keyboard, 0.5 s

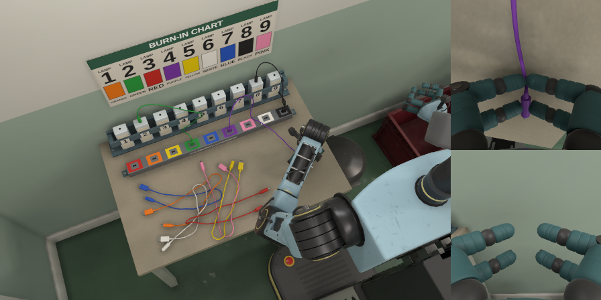R 608 1149 743, -37 8 92, 93 0 38, 22, tips 19 -19 109, 19 19 109, -19 19 109, -19 -20 109. L 256 1311 548, 0 100 0, 76 0 65, 0, tips 19 7 108, 19 -8 108, -19 -11 108, -19 11 108. Base. Camera 2125, -1 91 41, 100 1 0

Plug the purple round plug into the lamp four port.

L> a43 r81 w20 i17 e3 j7
